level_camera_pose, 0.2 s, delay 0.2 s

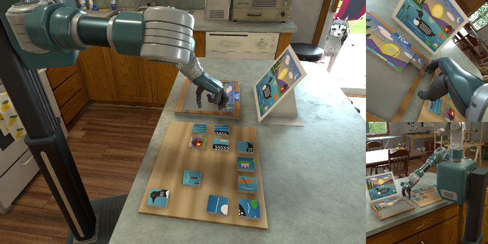R 90 484 777, 0 100 -1, 100 0 -8, 58, tips 15 10 124, 24 83 125, 7 84 125, -10 40 66, -21 39 59. Base. Camera 1472, -1 58 81, 100 2 0
R522621444500600499600500492058t500500500i500500500m500500500r500500500l500500500 B500500500

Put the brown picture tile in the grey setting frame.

R519621435499600499582501557058t500499500r500500501
